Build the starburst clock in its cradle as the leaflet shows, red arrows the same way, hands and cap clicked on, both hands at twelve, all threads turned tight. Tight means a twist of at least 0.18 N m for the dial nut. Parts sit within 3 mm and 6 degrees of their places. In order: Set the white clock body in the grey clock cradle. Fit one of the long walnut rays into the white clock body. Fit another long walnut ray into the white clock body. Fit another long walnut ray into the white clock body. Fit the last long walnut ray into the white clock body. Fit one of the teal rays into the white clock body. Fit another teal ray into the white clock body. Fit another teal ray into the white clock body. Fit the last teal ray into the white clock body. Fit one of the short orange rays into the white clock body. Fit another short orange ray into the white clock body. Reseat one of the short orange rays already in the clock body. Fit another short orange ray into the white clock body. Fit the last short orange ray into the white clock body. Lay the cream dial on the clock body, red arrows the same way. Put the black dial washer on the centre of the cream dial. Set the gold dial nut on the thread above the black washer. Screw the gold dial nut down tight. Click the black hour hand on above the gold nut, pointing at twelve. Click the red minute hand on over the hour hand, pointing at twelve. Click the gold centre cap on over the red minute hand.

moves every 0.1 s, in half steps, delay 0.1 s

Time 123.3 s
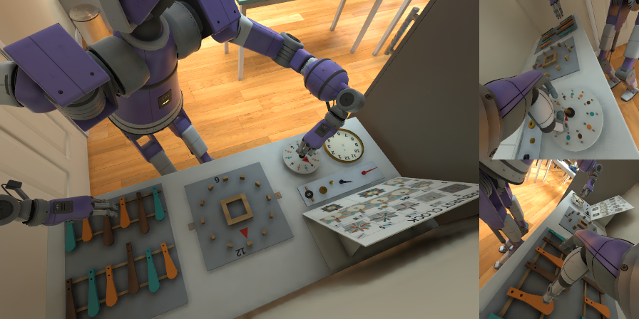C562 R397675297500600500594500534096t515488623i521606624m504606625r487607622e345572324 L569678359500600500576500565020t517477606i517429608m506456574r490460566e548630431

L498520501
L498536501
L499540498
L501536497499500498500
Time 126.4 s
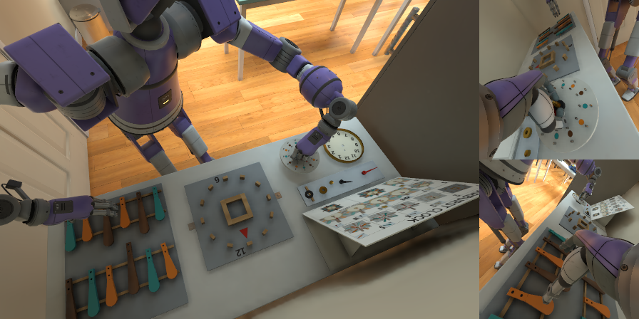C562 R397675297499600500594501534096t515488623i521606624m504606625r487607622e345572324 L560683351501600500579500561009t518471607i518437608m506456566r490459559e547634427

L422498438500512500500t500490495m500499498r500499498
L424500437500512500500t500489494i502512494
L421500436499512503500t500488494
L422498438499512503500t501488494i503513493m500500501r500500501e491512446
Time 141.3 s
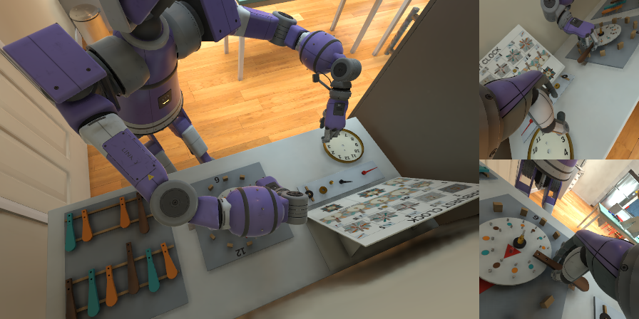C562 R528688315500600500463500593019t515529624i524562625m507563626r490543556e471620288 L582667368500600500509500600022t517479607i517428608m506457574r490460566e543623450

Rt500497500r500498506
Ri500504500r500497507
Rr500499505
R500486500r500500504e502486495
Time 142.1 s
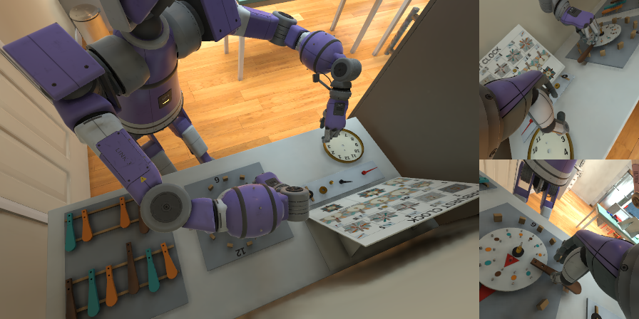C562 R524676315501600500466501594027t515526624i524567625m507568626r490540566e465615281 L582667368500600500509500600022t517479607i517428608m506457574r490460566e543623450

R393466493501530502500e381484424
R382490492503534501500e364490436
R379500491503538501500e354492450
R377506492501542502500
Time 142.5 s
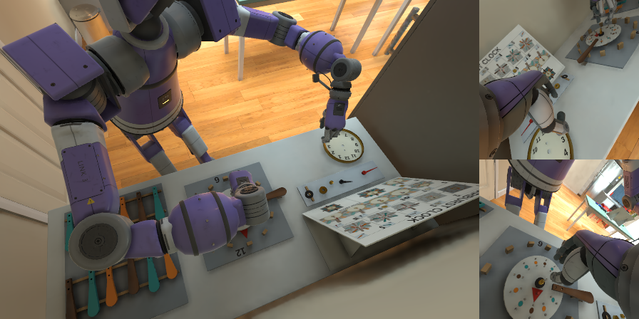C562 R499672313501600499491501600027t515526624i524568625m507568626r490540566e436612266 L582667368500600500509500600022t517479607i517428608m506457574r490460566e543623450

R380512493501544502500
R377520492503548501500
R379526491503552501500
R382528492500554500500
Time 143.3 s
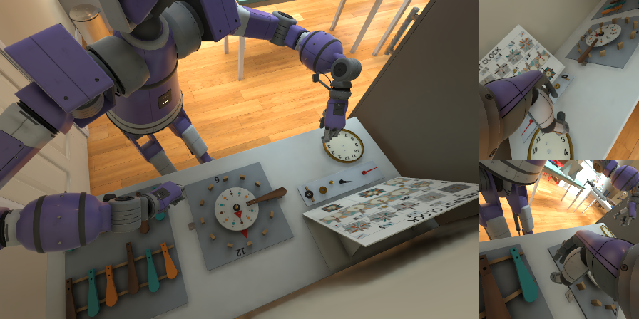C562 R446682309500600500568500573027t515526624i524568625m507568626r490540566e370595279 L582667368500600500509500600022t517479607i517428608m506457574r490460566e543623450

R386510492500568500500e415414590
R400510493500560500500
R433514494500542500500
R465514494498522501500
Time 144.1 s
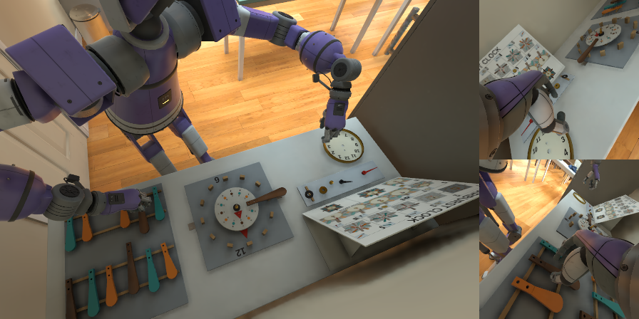C562 R424685307501600500594499535027t515526624i524568625m507568626r490540566e356580295 L582667368500600500509500600022t517479607i517428608m506457574r490460566e543623450

hold
R502516504499500503500
R501530506
R503532505
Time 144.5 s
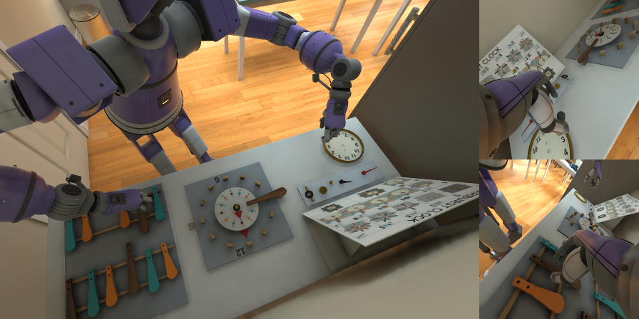C562 R424688308499600500594501535027t515526624i524568625m507568626r490540566e358581291 L582667368500600500509500600022t517479607i517428608m506457574r490460566e543623450

R501528502
R500516500
hold
hold
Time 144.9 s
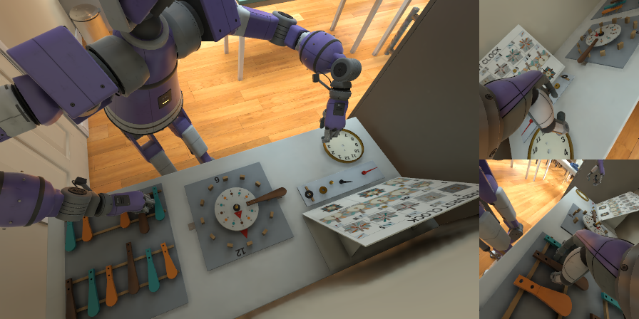C562 R424692308500600500594501535027t515526624i524568625m507568626r490540566e360584289 L582667368500600500509500600022t517479607i517428608m506457574r490460566e543623450

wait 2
Rt500505500i499495500m500494500
hold
Rt500505500i500494500m500494500
Rt500504500i500494500m500494500
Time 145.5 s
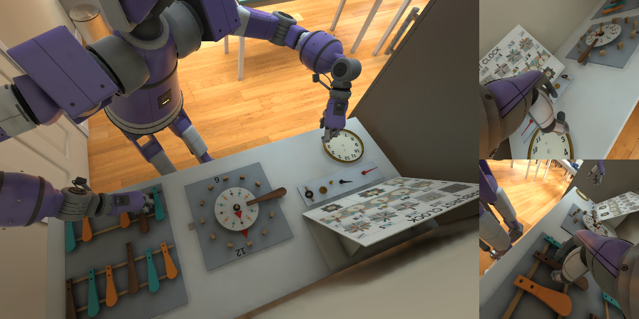C562 R424692308500600500594501535017t515530624i524563626m507562626r490540566e360584289 L582667368500600500509500600022t517479607i517428608m506457574r490460566e543623450

Rt500504500i500494500m500494500
Rt500499500i500494500m500499499
Rt500504499i500498499m499497498
Rt501509498i499498499m499496498r500500499
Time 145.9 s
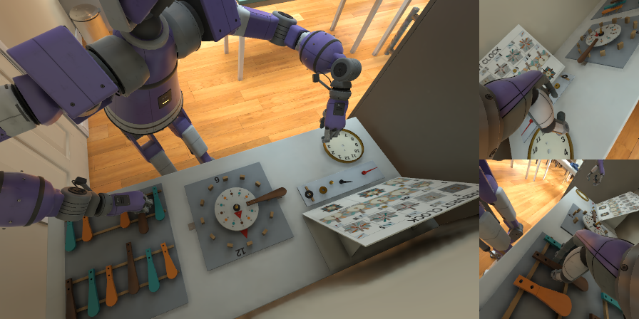C562 R424692308500600500594501535015t515529625i524558626m507560625r490540566e360584289 L582667368500600500509500600022t517479607i517428608m506457574r490460566e543623450

Rt501514496i499497498m499494498r500500497
Rt501514496i499495498m500494498
R500486500i499494498m500493497r500500497
R502460499500502500500r500500497e493464516
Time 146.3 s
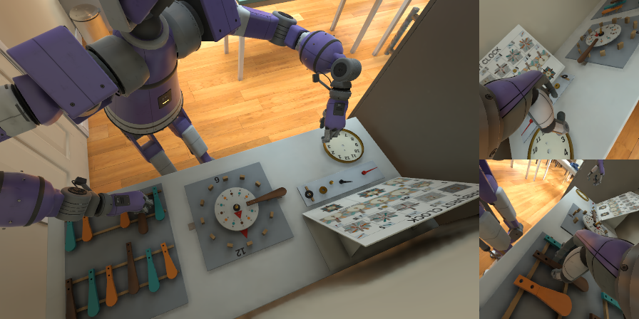C562 R424691308499600500594501535013t515532624i524559625m506560626r490540563e359583290 L582667368500600500509500600022t517479607i517428608m506457574r490460566e543623450

R512448475500514500500e497454515
R529456436500530500500r500500497e503466505
R541472420500538500500
R540490428500538500500r500501497
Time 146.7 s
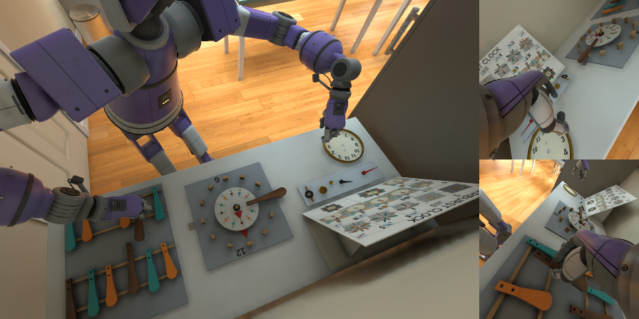C562 R430682297499600500599501517013t515532624i524559626m506560626r490540559e359577292 L582667368500600500509500600022t517479607i517428608m506457574r490460566e543623450

R539498435499538498500e489544506
R539500442499538498500e495542498
R546500452500542500500r500501499e501550493
R556500456500548500500e509554484
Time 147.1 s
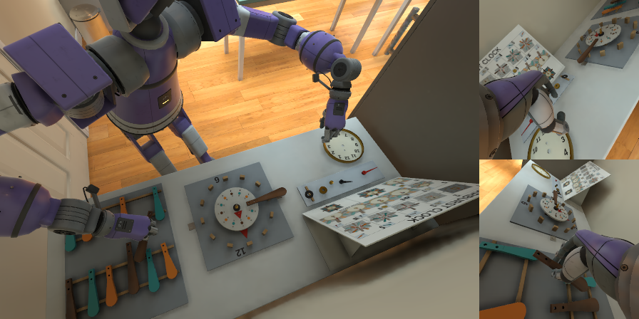C562 R439682285499600500599501488013t515532624i524559626m506560626r490541557e358587292 L582667368500600500509500600022t517479607i517428608m506457574r490460566e543623450

R561500457500554500500e521550468
R567500472500556500500r500501499
R578498491498560501500
R584498504497564499500
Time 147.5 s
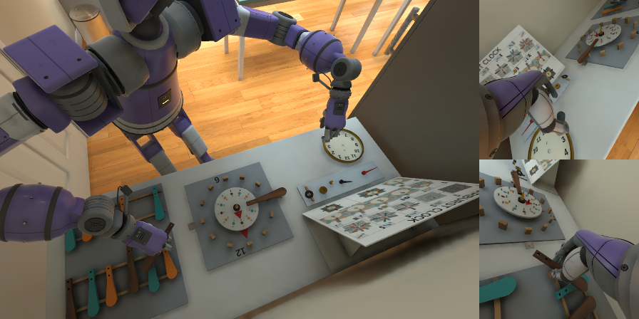C562 R454682279498600501586502449013t515532624i524559626m506560626r490543556e369596280 L582667368500600500509500600022t517479607i517428608m506457574r490460566e543623450

R592498527497566499500e649542406
R598500553499566498500e685562421
R594502576501562497500e705574449
R588500581500556500500e710568480
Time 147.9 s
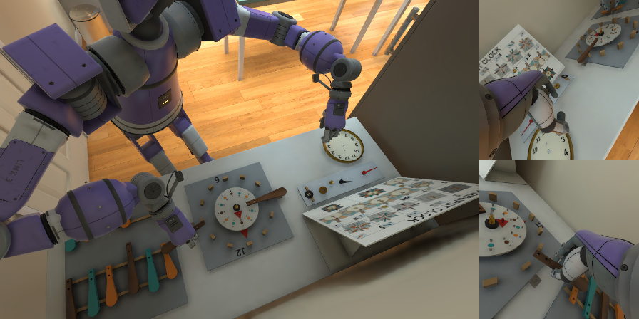C562 R474681288500600500552500415013t515532624i524559626m506560626r490543556e407607264 L582667367500600500509500600022t517479607i517428608m506457574r490460566e543623450

R561510569501540502500e659556506
R536520544498524501500e594542517
R514520522500512500500
hold
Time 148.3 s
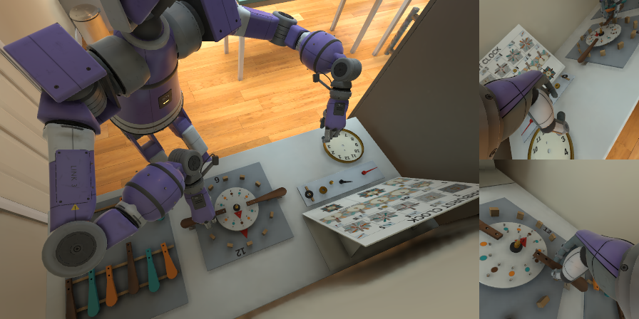C562 R483684299500600500533500406013t515532624i524559626m506560626r490543556e430616266 L582667368500600500509500600022t517479607i517428608m506457574r490460566e543623450

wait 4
R500500500
hold
hold
R501504497500494500500
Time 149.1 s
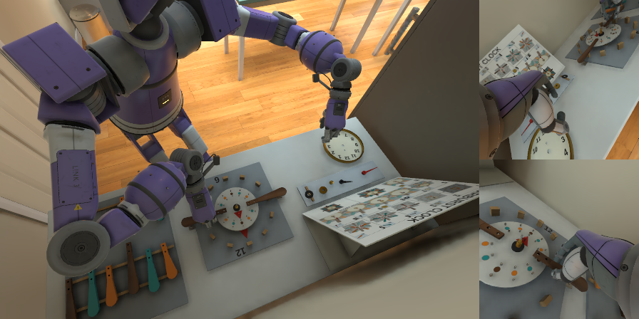C562 R483685299500600500533500406013t515532624i524559626m506560626r490543556e430617266 L582667368500600500509500600022t517479607i517428608m506457574r490460566e543623450

R502508495500490500500t499512496m500494498
R502510495500492500500
R501510497
R500510500
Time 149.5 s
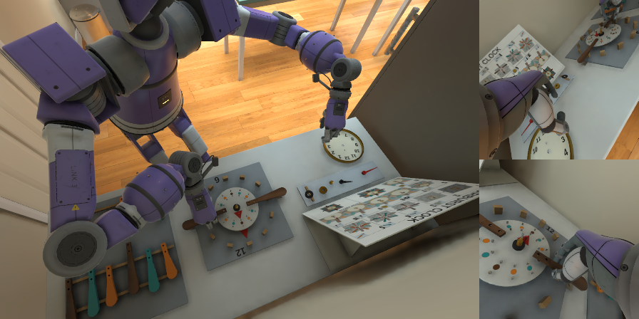C562 R484686298500600500538500407013t514532624i524558625m507560626r490543556e428616266 L582667368500600500509500600022t517479607i517428608m506457574r490460566e543623450

R500510500
hold
R498506501t502512497m499493497
hold
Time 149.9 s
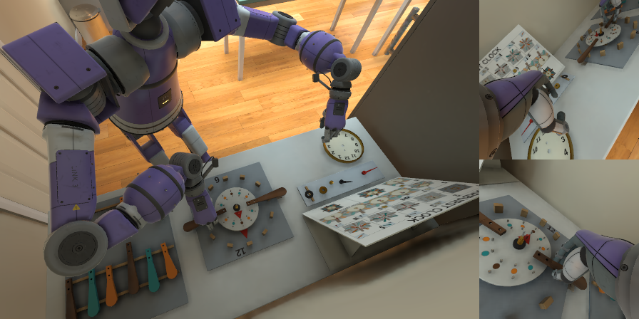C562 R484687298500600500538500407012t514532624i524558625m507560626r490543556e428617266 L582667368500600500509500600022t517479607i517428608m506457574r490460566e543623450

hold
hold
R500500500500500500500
hold
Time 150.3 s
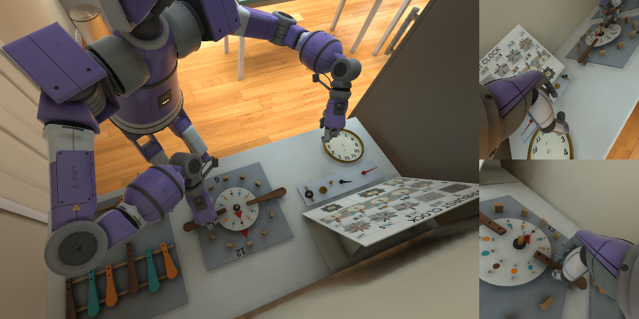C562 R484687298500600500538500407013t514531624i524558625m506560626r490543556e428617266 L582667368500600500509500600022t517479607i517428608m506457574r490460566e543623450

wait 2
R500500500
hold
Rt503513496
hold
Rt502509498i499496499m500495498
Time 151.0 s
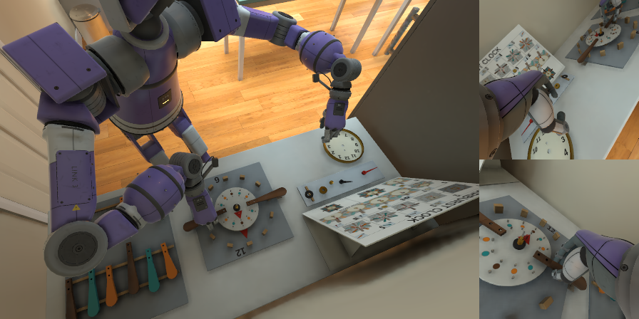C562 R484687298500600500538500407013t515532624i524558625m506560626r490543556e428617266 L582667368500600500509500600022t517479607i517428608m506457574r490460566e543623450

R500504500t500502500i500499500m500499500
R498504501t499499500i500500499m500501500
Rt499499500i500501500m500502500
Rt499498500i500502500m500502500
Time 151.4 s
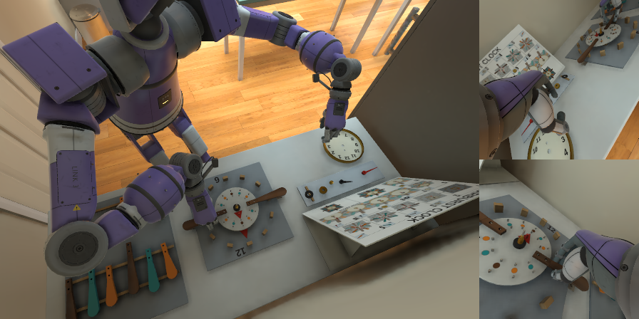C562 R484688298500600500538500407016t514530625i524560626m507562626r490543556e428617266 L582667368500600500509500600022t517479607i517428608m506457574r490460566e543623450

R500502500t499498500i500502500m500503500
Rt500494500i500507500m500507500r500499502
Ri500509500m500507500r500499505
Rt501497500i500507500r500499505
Rr500499506
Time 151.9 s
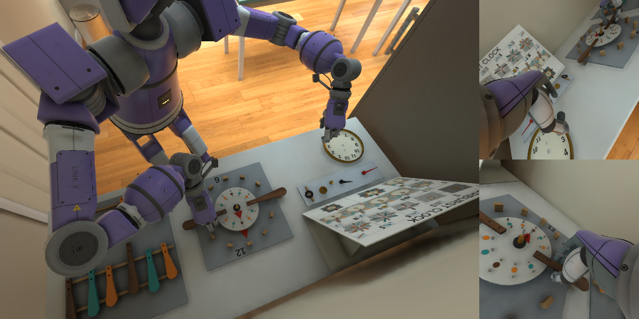C562 R484688298500600500538500407029t514524625i524568626m507568626r490542559e428617266 L582667368500600500509500600022t517479607i517428608m506457574r490460566e543623450

Rm500501499r500499505
Rr500499504
R499494498
R495476491501494502500r500500501
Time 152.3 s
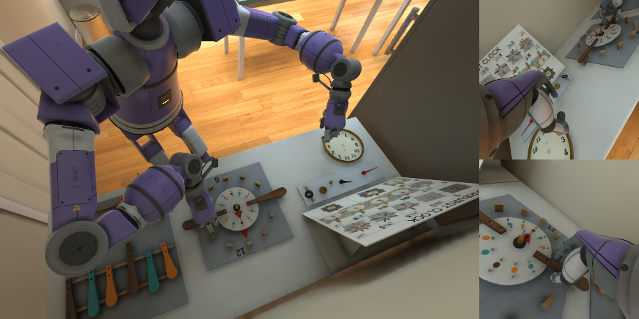C562 R484688298500600500538500407030t515524625i524569626m507570625r490540565e428617266 L582667368500600500509500600022t517479607i517428608m506457574r490460566e543623450

R485462476501484502500
R461472446500462500500
R437490418500440500500
R421500411500428500500
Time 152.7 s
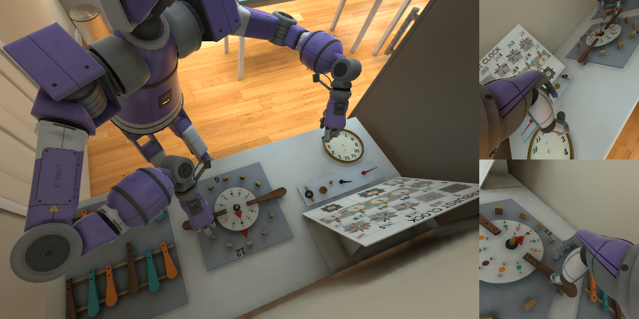C562 R478682290499600500556500417030t515524625i524569626m507570625r490540566e405606264 L582667368500600500509500600022t517479607i517428608m506457574r490460566e543623450

R415502417500426500500
R426500440502440499500
R436500455502450499500
R444502465500456500500
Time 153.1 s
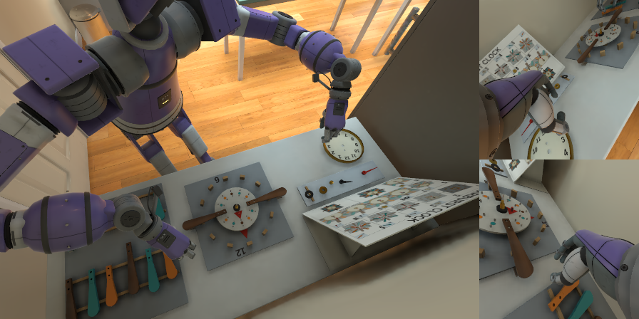C562 R462682274499600500589501453030t515524625i524569626m507570625r490540566e373596276 L582667368500600500509500600022t517479607i517428608m506457574r490460566e543623450

R448500467500460500500
R451500472500466500500
R457500480500470500500e480480518 Le500500500
R455500481500470500500e487480514
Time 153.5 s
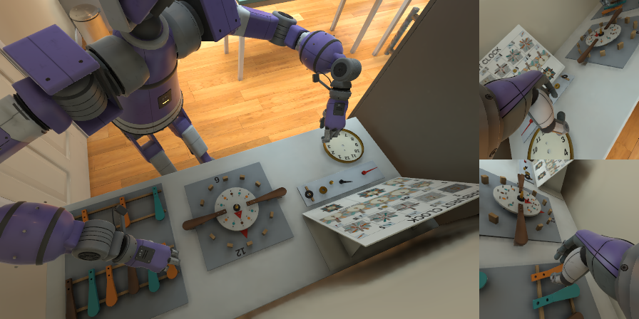C562 R451682268499600500598501479030t515524625i524569626m507570625r490540566e365593283 L582667368500600500509500600022t517479607i517428608m506457574r490460566e543623450

R455502481500470500500e489484513
R454502482500468500500e491490512
R443502484500462500500
R435500486500458500500
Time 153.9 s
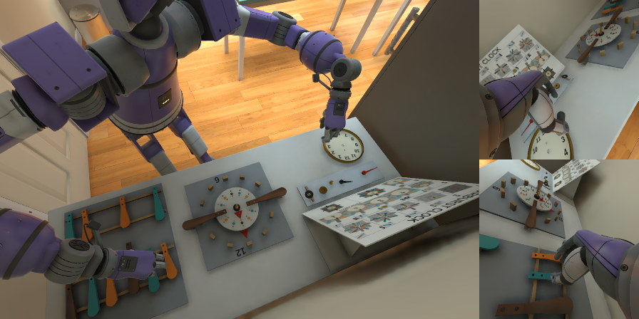C562 R440683263499600500600501503030t515524625i524569626m507570625r490540566e362590286 L582668368500600500509500600022t517479607i517428608m506457574r490460566e543623450

R439500488500460500500
R448508492502466499500
R465514494502476499500
R482510496500486500500
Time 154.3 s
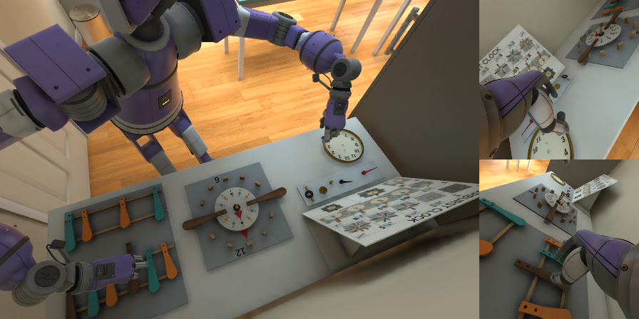C562 R428684261500600500596500529030t515524625i524569626m507570625r490540566e361591287 L582667368500600500509500600022t517479607i517428608m506457574r490460566e543623450

hold
hold
hold
hold
R499518498
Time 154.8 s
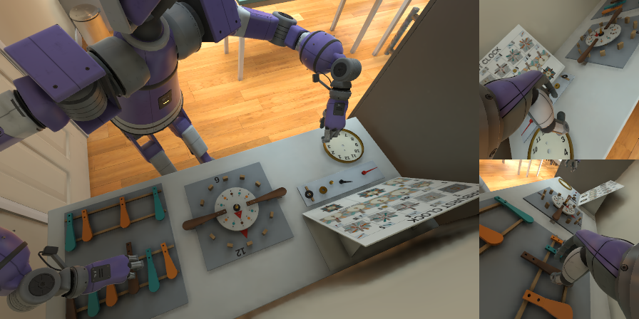C562 R426684260500600500594500533030t515524625i524569626m507570625r490540566e361591287 L582667368500600500509500600022t517479607i517428608m506457574r490460566e543623450

R499536498
R502538499
R502530499
R500518500
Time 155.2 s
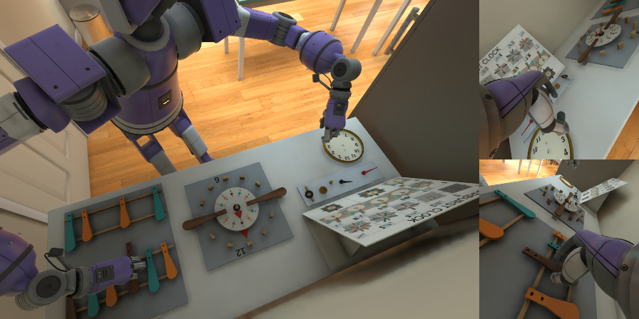C562 R427691260500600500594500533030t515524625i524569626m507570625r490540566e365593284 L582667368500600500509500600022t517479607i517428608m506457574r490460566e543623450

hold
hold
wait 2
Rt500506500i500495500m500495500
hold
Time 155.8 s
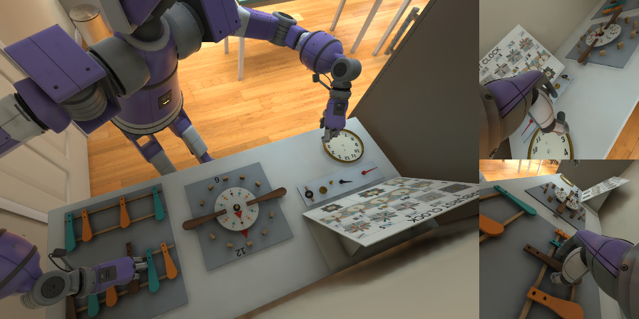C562 R426692260500600500594500533028t515525625i524568626m507569625r490540566e365594283 L582667368500600500509500600022t517479607i517428608m506457574r490460566e543623450

Rt500506500i500494500m500495500
Rt500505500i500494500m500495500
Rt500505500i500494500m500495500
Rt500502499i500499499m500499499
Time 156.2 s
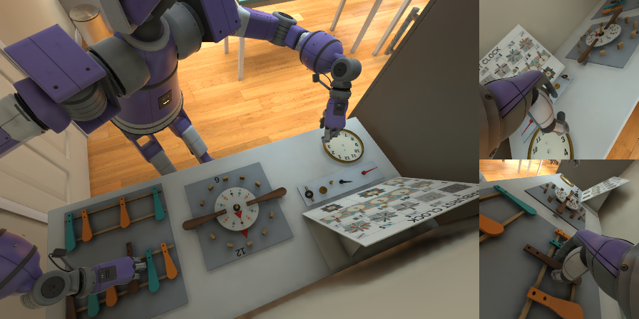C562 R427692260500600500594500533018t515530625i524562626m507564626r490540566e365594283 L582667368500600500509500600022t517479607i517428608m506457574r490460566e543623450

Rt501507498i499498499m499499499r500500499
Rt501512496i499496498m499497498r500500497
Rt501513496i499494498m499495498
Rt501511497r500500497
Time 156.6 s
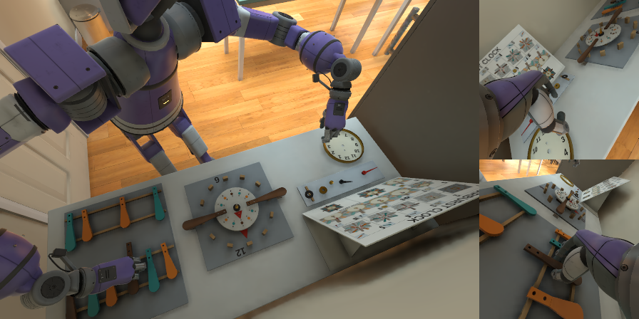C562 R426692260500600500594500533017t515532624i524563625m506564625r490540563e365594283 L582667368500600500509500600022t517479607i517428608m506457574r490460566e543623450

R501486502t501511497i499493498m500494498r500500497
R501462502
R521448505r500500497
R560452513
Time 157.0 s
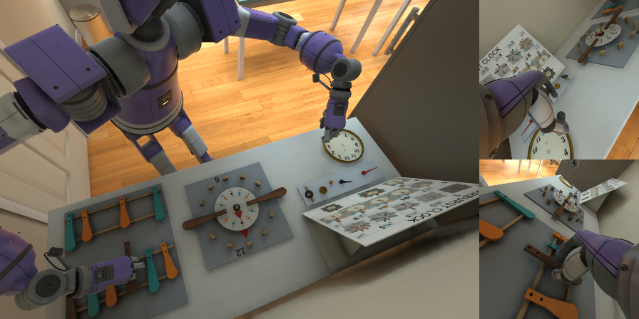C562 R428686260500600500594500533016t515532624i524562625m506564625r490540560e362592286 L582667368500600500509500600022t517479607i517428608m506457574r490460566e544623450

R592468518r500501497
R612486521
R615498521
R617500522r500501498
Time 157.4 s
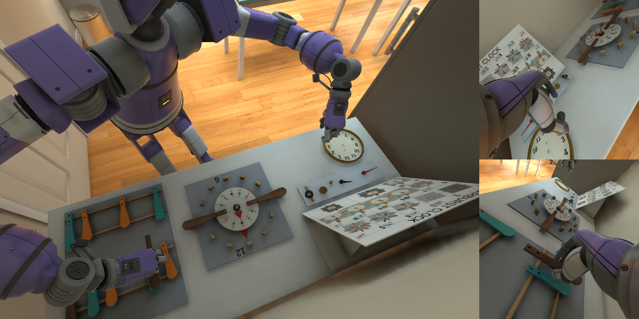C562 R450682265500600500594501533016t515532624i524562625m506564625r490541557e371595278 L582667368500600500509500600022t517479607i517428608m506457574r490460566e544623450

R618500524e577522449
R616500523
R616498520
R614502524
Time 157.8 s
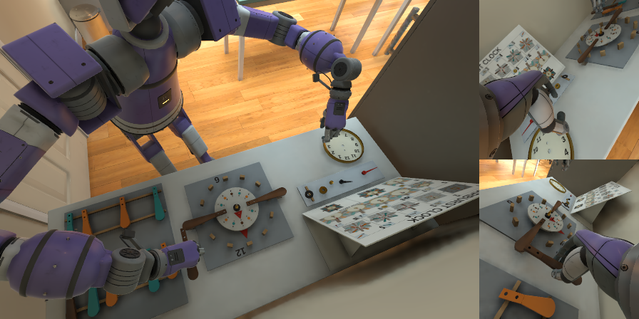C562 R476682270499600500594501533016t515532624i524562625m506564625r490542556e390600268 L582667368500600500509500600022t517479607i517428608m506457574r490460566e543623450

R616498523
R615498521e603512475
R613500522e605510483
R610500522499502498500e605512492
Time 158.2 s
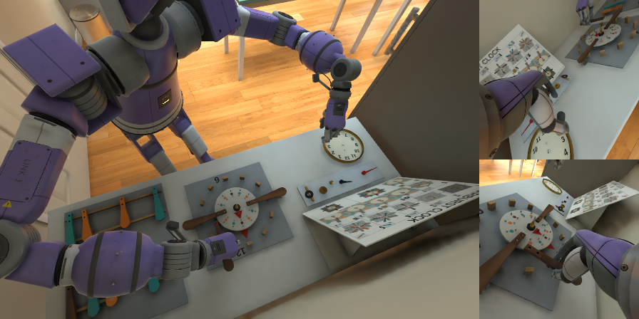C562 R502682276499600500594500533016t515532624i524562625m506564625r490542556e412603263 L582667368500600500509500600022t517479607i517428608m506457574r490460566e543623450

R589506517
R553518509
R525520504
R509510500
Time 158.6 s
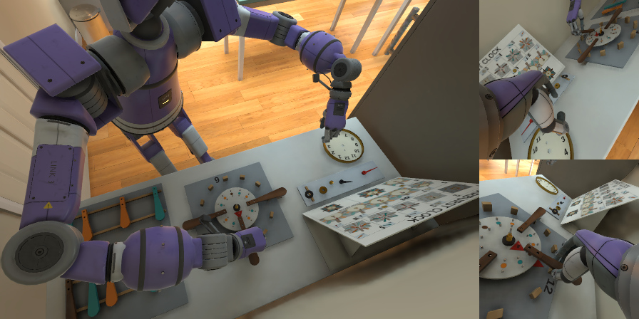C562 R515684278500600500595500532016t515532624i524562625m506564625r490542556e426606263 L582667368500600500509500600022t517479607i517428608m506457574r490460566e543623450

hold
hold
R498500501
hold
hold
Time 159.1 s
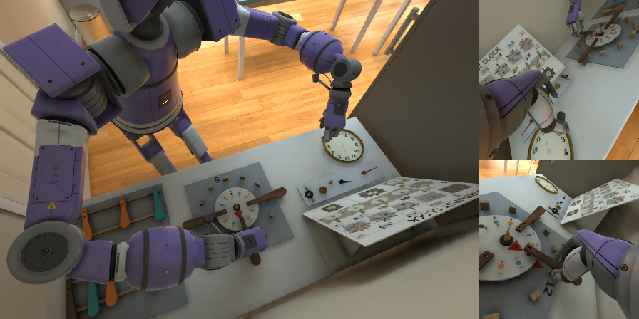C562 R516685279500600500595500532016t515532624i524562625m506564625r490542556e426607263 L582667368500600500509500600022t517479607i517428608m506457574r490460566e543623450

hold
R500504504500496500500
R501508506500492500500
R500508504
R500508500
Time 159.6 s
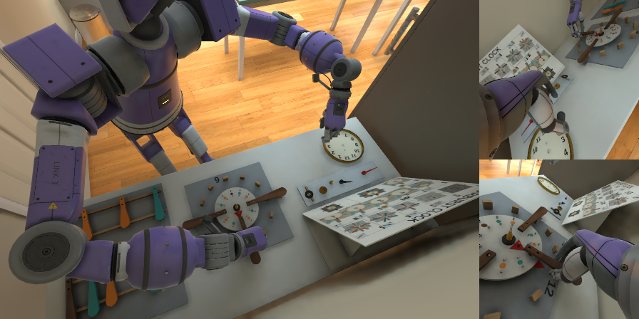C562 R516686279500600500594500535016t515532624i524562625m506564625r490542556e426608263 L582667368500600500509500600022t517479607i517428608m506457574r490460566e543623450

R500508500
R500508500
R500508500
R500508500
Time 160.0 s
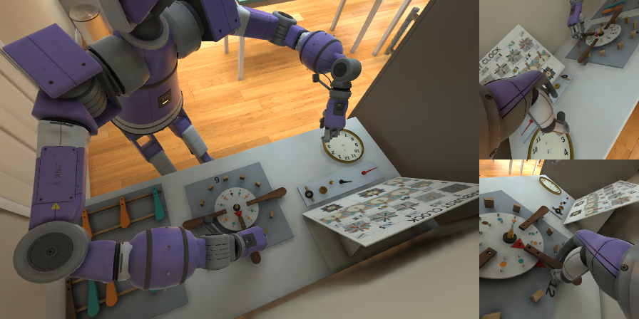C562 R516687279500600500593500535016t515532624i524562625m506564625r490542556e427609264 L582667368500600500509500600022t517479607i517428608m506457574r490460566e543623450

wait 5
Rt500506498i500497499m500497499
Rt500499500i500499500m500499500
Ri500501500m500501500
Rt500499500i500502500m500502500
Rt500499500i500503500m500503500
